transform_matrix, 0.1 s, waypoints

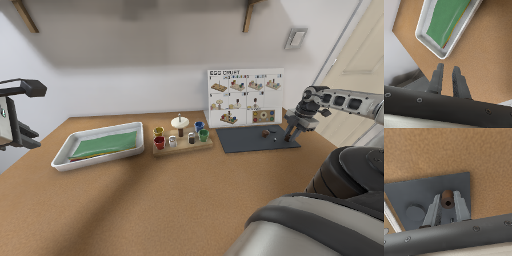R 213 -687 31, 0 0 -100, -91 42 0, 23. L 521 135 221, 50 0 -87, -87 0 -50, 18. Base. Head -35 38. Camera 110 -50 432, 64 -46 -61, -58 -81 0
right matrix: -0.417 -0.909 0.003 0.213 -0.909 0.417 0.004 -0.687 -0.004 -0.001 -1.000 0.031; gripper: 0.023
left matrix: 0.001 -0.866 0.500 0.521 -1.000 -0.001 -0.001 0.135 0.002 -0.500 -0.866 0.221; gripper: 0.018
base: 0.000 0.000 0.000
head: -0.619 0.658

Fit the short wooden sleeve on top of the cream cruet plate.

right matrix: -0.417 -0.909 0.003 0.223 -0.909 0.417 0.003 -0.673 -0.004 -0.001 -1.000 0.077; gripper: 0.019
left matrix: 0.010 -0.866 0.499 0.522 -1.000 -0.008 0.007 0.134 -0.002 -0.500 -0.866 0.222
base: 0.000 0.000 0.001
head: -0.604 0.655
